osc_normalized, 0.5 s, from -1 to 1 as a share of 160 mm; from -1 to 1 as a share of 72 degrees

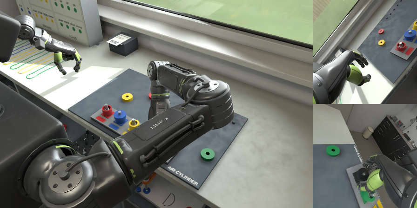R 408 -145 64, -1 0 -100, -78 -63 1, 58, tips 15 10 124, 24 83 125, 7 83 126, -10 41 66, -21 39 59. L 408 320 158, -2 0 -100, -94 34 1, 31, tips 15 -24 124, 24 -70 125, 6 -70 125, -10 -40 66, -21 -39 60. Base. Camera -62 -485 709, 59 48 -65, 61 -79 -2

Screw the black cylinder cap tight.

[-0.001, 0.002, -0.001, 0.001, 0.000, 0.006, -0.01, 0.000, 0.031, 0.000, 0.000, -0.038, 0.006, 0.000, -0.038, 0.000, 0.000, 0.000, 0.000, 0.000, 0.000, 0.000, 0.000, 0.000, 0.000, 0.000, 0.000, 0.000, 0.36, 0.000, 0.000, 0.000, 0.000, 0.000, 0.000, 0.000, 0.000, 0.000, 0.000, 0.000, 0.000, 0.000, 0.000, 0.000, 0.000, 0.000, 0.000]
